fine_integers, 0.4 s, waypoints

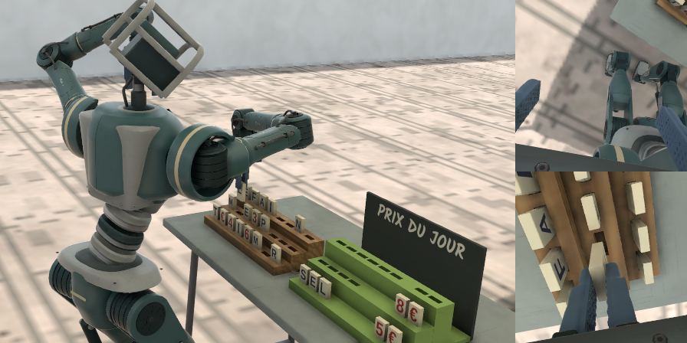R 465 41 147, 0 1 -100, -95 31 0, 11. L 268 278 434, 1 0 -100, 0 -100 0, 110. Base. Camera -1053 -1325 846, 72 62 -31, 66 -75 4
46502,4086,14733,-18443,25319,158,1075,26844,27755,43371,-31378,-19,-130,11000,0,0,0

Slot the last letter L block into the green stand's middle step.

44477,-2425,17852,-18464,25328,161,0,26837,27743,43374,-31376,-19,-133,11000,-7,6,0
